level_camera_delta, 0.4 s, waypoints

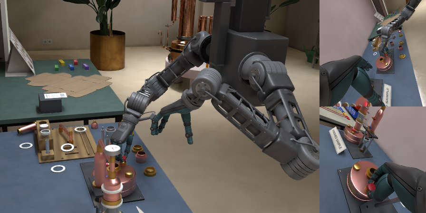R -108 745 1421, 1 100 1, -60 1 -80, 17, tips 14 30 124, 25 63 126, 6 62 125, -11 43 56. L 70 518 1149, 0 100 0, 82 0 -58, 96, tips 15 12 123, 21 -106 124, 4 -106 125, -13 -107 122. Base. Camera 851, 2 35 94, 100 -5 0

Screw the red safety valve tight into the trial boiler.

R502500499500598501486t504515495i498492498m500493497r500500500 L500500500
